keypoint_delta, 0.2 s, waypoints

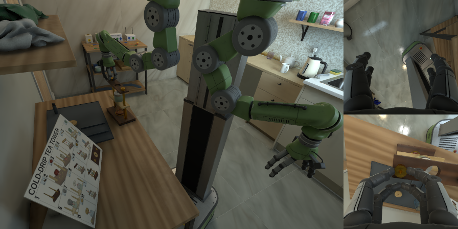R -374 532 1143, 0 100 1, 74 1 -68, 21, tips 18 -19 146, 18 18 146, -18 6 141, -18 -6 141. L 486 554 465, 0 100 0, -100 0 -3, 126, tips 18 74 147, 18 -74 147, -18 -74 147, -18 74 147. Base. Camera 791, 4 57 82, 100 -7 0

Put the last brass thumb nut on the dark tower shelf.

R494502508524501497480501502t500516494i505477491m500492496r500508496 L500500500 B500500500
